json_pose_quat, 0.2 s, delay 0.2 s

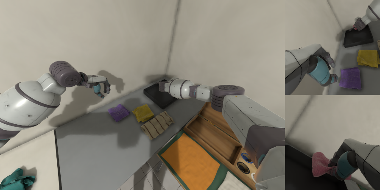R 908 -507 905, 28 -54 -80, 37 -71 61, 0, tips 11 41 152, 30 57 153, 8 66 157. L 659 148 1107, 8 -4 -100, -86 50 -9, 24, tips 21 -36 153, 30 -81 155, 6 -81 154. Base. Head -10 42. Camera 157 -14 1514, 73 -13 -67, -17 -98 0
{"right": {"position": [0.908, -0.507, 0.905], "rotation": [0.310, 0.920, 0.226, 0.077], "gripper": 0.000, "thumb": [0.011, 0.041, 0.152], "index": [0.030, 0.057, 0.153], "middle": [0.008, 0.066, 0.157]}, "left": {"position": [0.659, 0.148, 1.107], "rotation": [0.025, -0.497, 0.867, -0.039], "gripper": 0.024, "thumb": [0.021, -0.036, 0.153], "index": [0.030, -0.081, 0.155], "middle": [0.006, -0.081, 0.154]}, "base": [0.000, 0.000, 0.000], "head": [-0.175, 0.734]}

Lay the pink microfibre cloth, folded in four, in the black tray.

{"right": {"position": [0.895, -0.481, 0.884], "rotation": [0.309, 0.921, 0.226, 0.076], "thumb": [0.025, 0.078, 0.139], "index": [0.028, 0.038, 0.143], "middle": [0.007, 0.049, 0.148]}, "left": {"position": [0.659, 0.148, 1.106], "thumb": [0.022, -0.035, 0.153], "index": [0.030, -0.080, 0.155], "middle": [0.006, -0.080, 0.154]}, "head": [-0.176, 0.735]}
